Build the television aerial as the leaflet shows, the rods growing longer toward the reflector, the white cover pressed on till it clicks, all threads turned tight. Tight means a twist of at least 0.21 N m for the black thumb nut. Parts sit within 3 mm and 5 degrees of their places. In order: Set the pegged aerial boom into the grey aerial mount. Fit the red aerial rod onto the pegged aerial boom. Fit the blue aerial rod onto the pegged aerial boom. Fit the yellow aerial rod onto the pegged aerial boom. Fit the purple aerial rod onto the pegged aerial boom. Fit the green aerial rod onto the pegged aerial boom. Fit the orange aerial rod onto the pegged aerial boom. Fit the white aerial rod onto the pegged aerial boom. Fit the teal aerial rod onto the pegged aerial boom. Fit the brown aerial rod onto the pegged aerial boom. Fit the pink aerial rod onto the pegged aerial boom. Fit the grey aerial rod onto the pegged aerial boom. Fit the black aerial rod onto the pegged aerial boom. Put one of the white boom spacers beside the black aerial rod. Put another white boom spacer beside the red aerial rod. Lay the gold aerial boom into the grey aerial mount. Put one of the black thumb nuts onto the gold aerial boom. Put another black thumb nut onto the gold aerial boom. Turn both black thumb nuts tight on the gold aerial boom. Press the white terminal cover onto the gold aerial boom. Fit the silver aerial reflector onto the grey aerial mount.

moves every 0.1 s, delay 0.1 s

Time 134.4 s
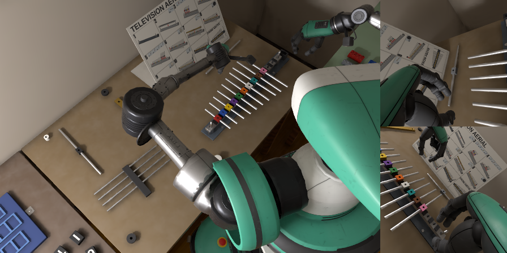C561 R600711446491600504406490533024t515528624i524567625m506566625r490540566l479539560e684663376 L527726438500600508490508401024t515472624i524434626m507433626r490460566l478461559e471660346

L464496492500493500500
L475498495
L488499498e496496495
L496499499
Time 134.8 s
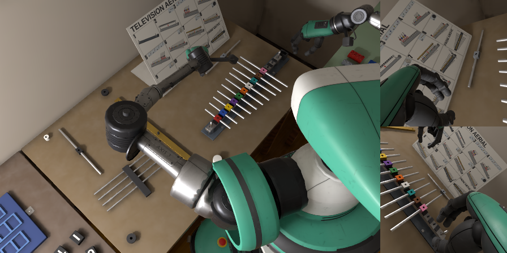C561 R600711446491600504406490533024t515528624i524567625m506566625r490540566l479539560e684663376 L512724435500600509503509400024t515472624i524434626m507433626r490460566l479461559e464660338

hold
hold
hold
R500499500
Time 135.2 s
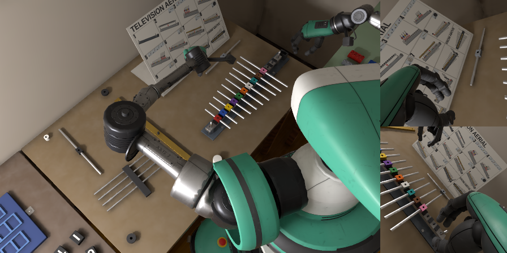C561 R600711446491600504406490533024t515528624i524567625m506566625r490540566l479539560e684663376 L510724435500600508502508400024t515472624i524434626m507433626r490460566l479461559e463659337

R500499500e500501500 L500499500e499502500
Re501505500 Le498505500
R500499500e501511500 Le496509500
R500498500e501515501 L500498500e495511500
Re501517501 Le495512500
